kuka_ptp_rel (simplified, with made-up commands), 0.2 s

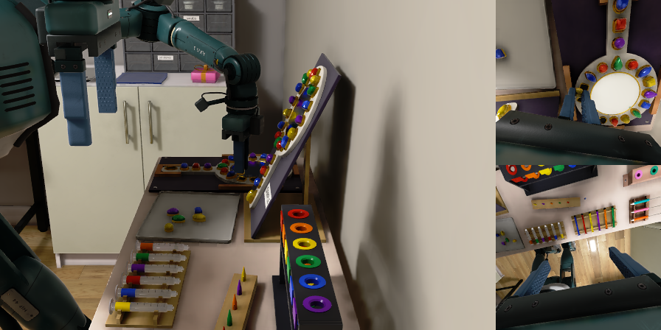R joints 136 71 -99 123 -58 110 -123, 301 -294 1122, 0 0 -100, 0 -100 0, 110. L joints 92 55 -106 102 -92 76 -152, 456 270 852, 0 0 -100, 33 94 -1, 13. Torso joints 358. Base. Camera 458 -885 1290, 1 94 -35, 100 -1 1

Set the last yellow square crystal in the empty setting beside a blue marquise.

R: PTP_REL {A1 0.03, A2 -0.03, A3 0.02, A4 0.03, A5 0.04, A6 0.00, A7 0.07}
L: PTP_REL {A1 -0.47, A2 1.23, A3 0.02, A4 -0.70, A5 0.07, A6 -0.60, A7 -4.08}
L: GRIP(0.0)
